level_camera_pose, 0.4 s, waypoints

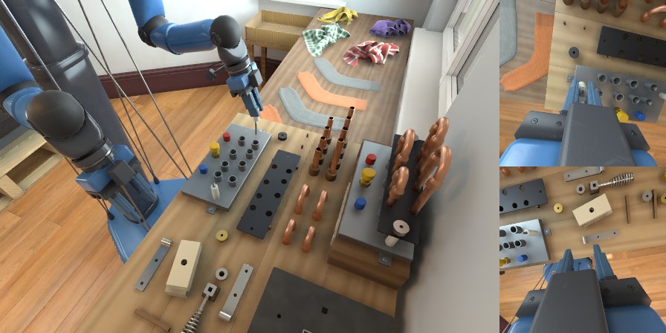R -238 480 321, 34 93 -16, -42 0 -91, 40. L 0 512 664, 31 94 -14, -41 0 -91, 17. Base. Camera 628, -3 75 66, 100 3 0
R440620330534593484458500409040 L500628416531594486459500409017 B500500500

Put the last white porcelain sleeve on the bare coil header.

R441620330 L500629416531594486459500409000
